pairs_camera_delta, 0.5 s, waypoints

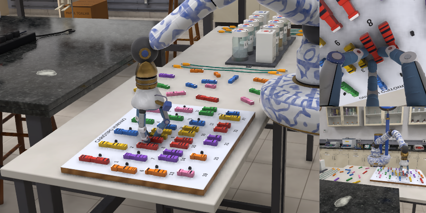R -28 83 1521, 5 93 36, -99 9 -10, 19, tips 0 -17 146, 16 9 146, -15 8 146. Base. Camera 1506, -5 -93 -35

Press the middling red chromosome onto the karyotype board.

position x=+0 y=+5 z=+2 grip=-16 thumb thumb_x=+0 thumb_y=+1 thumb_z=-1 index index_x=-4 index_y=-2 index_z=-1 middle middle_x=+3 middle_y=+0 middle_z=-1 | base forward=+0 left=+0 turn_left=+0.0
